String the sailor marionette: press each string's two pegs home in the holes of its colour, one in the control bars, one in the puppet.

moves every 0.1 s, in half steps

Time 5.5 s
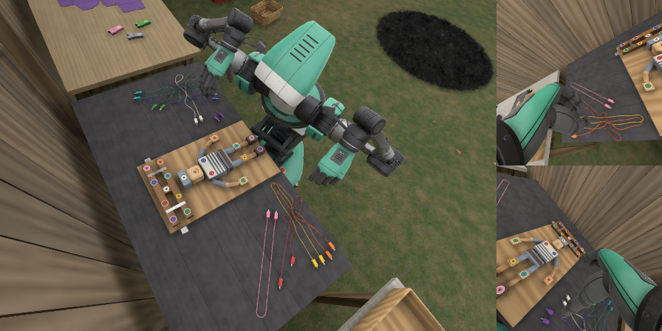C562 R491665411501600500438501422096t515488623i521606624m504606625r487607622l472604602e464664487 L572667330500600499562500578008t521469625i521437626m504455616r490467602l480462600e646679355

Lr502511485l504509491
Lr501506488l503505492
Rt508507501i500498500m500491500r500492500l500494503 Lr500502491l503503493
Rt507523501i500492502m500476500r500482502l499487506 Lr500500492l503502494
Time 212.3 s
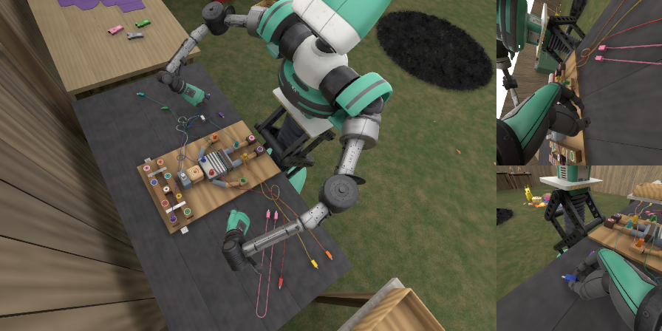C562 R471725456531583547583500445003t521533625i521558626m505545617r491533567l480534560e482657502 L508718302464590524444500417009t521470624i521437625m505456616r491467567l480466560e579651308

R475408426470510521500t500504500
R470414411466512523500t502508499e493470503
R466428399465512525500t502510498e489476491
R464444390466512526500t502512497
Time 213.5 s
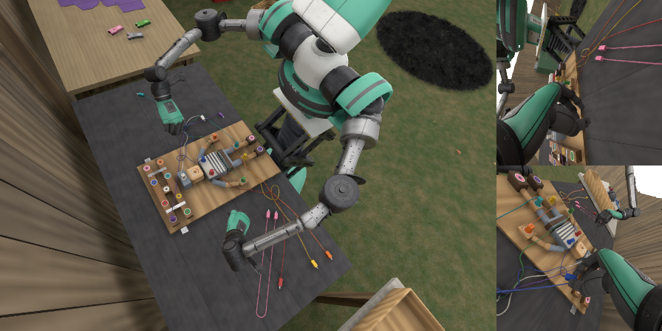C562 R447706387480596482567500426001t523536625i522559627m505544616r491533567l480534560e475655486 L508718302464590524444500417009t521470624i521437625m505456616r491467567l480466560e579651308

R459510377470512535500
R462518377470512535500
R462528379471514536500
R463538382472514535500e505530427
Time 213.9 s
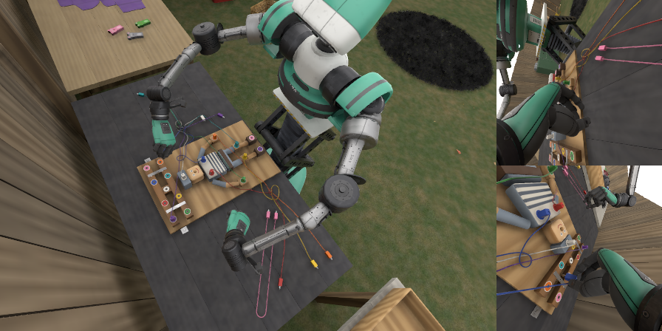C562 R438709362457584467560500420001t523536625i522559627m505544616r491533567l480534560e475661473 L508718302464590524444500417009t521470624i521437625m505456616r491467567l480466560e579651308

R467540397476512532500
R474540416482508527500
R482530440488506518500
R487524458492504512500
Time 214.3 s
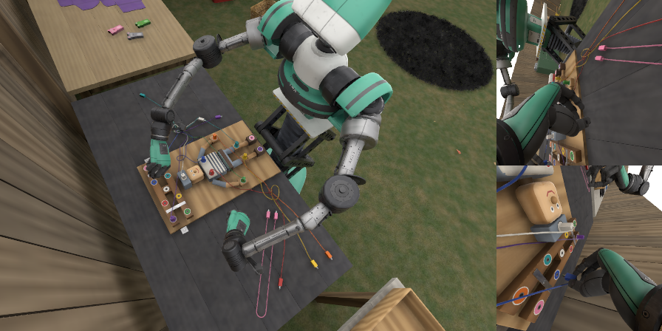C562 R432715346443572461556500417001t523536625i522559627m505544616r491533567l480534560e477665459 L508718302464590524444500417009t521470624i521437625m505456616r491467567l480466560e579651308

R493520478
R498518492
R499512502
hold
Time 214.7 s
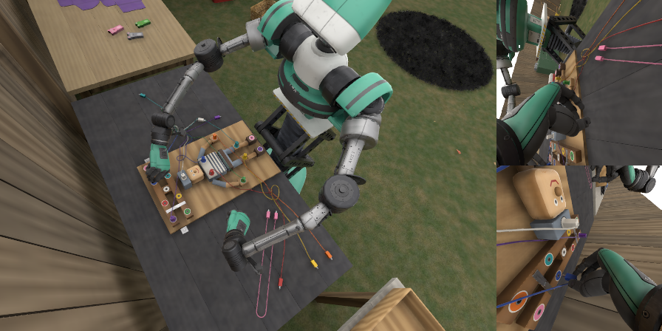C562 R431718344441571461556500417001t523536625i522559627m505544616r491533567l480534560e478667456 L508718302464590524444500417009t521470624i521437625m505456616r491467567l480466560e579651308

hold
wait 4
R499504502
R497508505
R498508503
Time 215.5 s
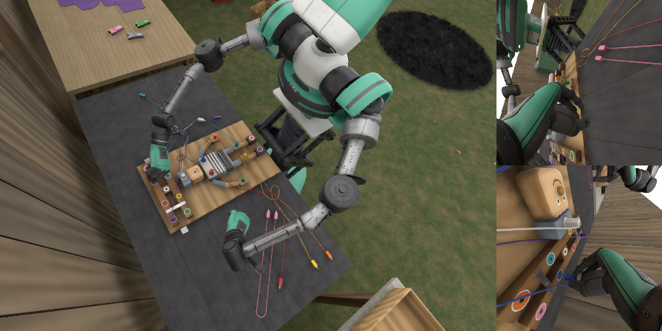C562 R431719344441571461556500417001t523536625i522559627m505544616r491533567l480534560e478668456 L508718302464590524444500417009t521470624i521437625m505456616r491467567l480466560e579651308

hold
hold
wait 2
R502500501
R502504501
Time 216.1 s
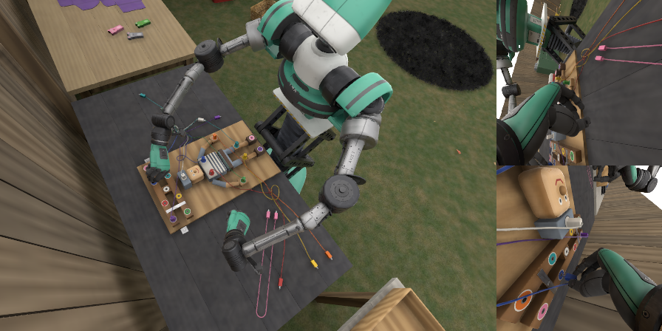C562 R431720344441571461556500417001t523536625i522559627m505544616r491533567l480534560e479668456 L508718302464590524444500417009t521470624i521437625m505456616r491467567l480466560e579651308

R502506501
R500508500
hold
hold
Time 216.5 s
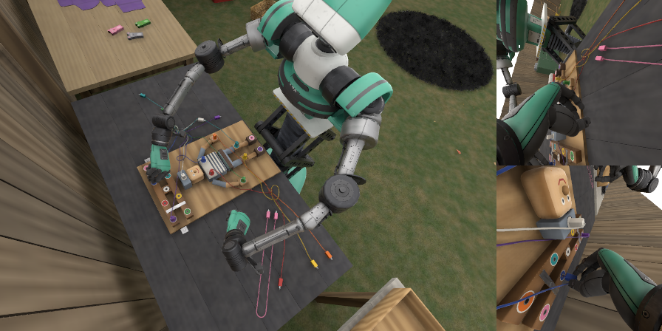C562 R431721344441571460556500417001t522536625i522559627m505544616r491533567l480534560e479668456 L508718302464590524444500417009t521470624i521437625m505456616r491467567l480466560e579651308

hold
R500506500
R502508501
R503514502
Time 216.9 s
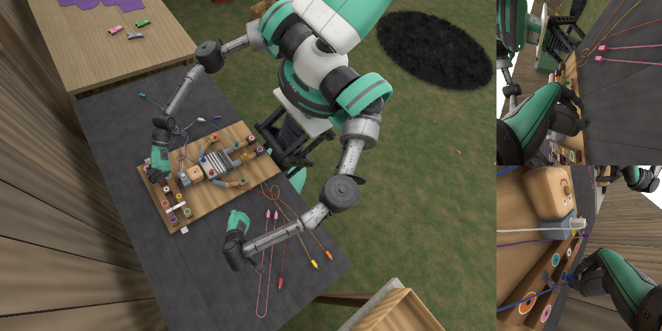C562 R431722344441571461556500417001t522536625i522559627m505544616r491533567l480534560e479669456 L508718302464590524444500417009t521470624i521437625m505456616r491467567l480466560e579651308

R505514503
R505512503
hold
hold
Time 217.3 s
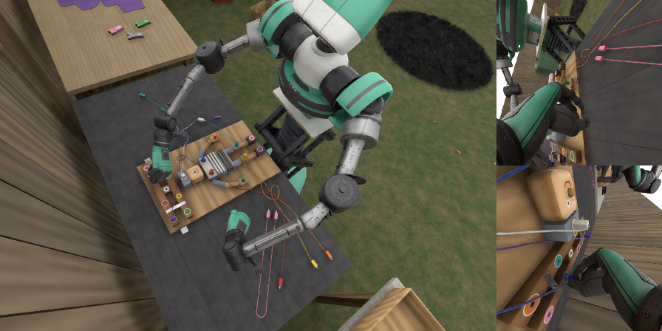C562 R432722345441570460556500417001t522536625i522559627m505544615r491533567l480534560e479669456 L508718302464590524444500417009t521470624i521437625m505456616r491467567l480466560e579651308

hold
hold
hold
hold
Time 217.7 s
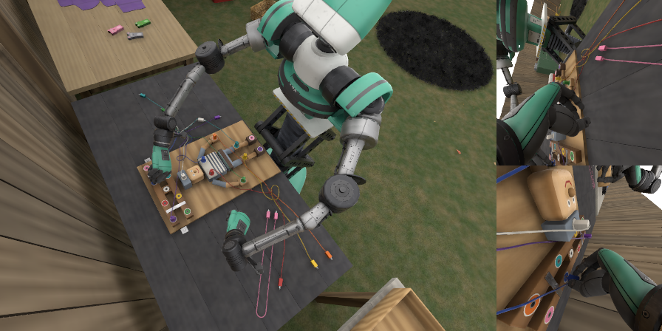C562 R432723345441570460556500417001t523536625i522559627m505543615r491533567l480534560e479669456 L508718302464590524444500417009t521470624i521437625m505456616r491467567l480466560e579651308

hold
hold
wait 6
R502506501
R503508502
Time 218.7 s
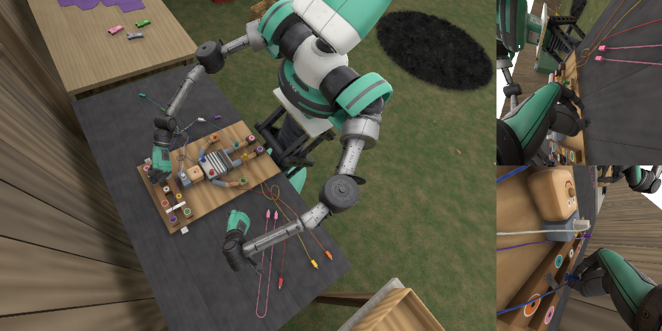C562 R432723345441570460556500417001t523536625i521559627m505543615r491533567l480534560e479670456 L508718302464590524444500417009t521470624i521437625m505456616r491467567l480466560e579651308

hold
R502510501
hold
hold
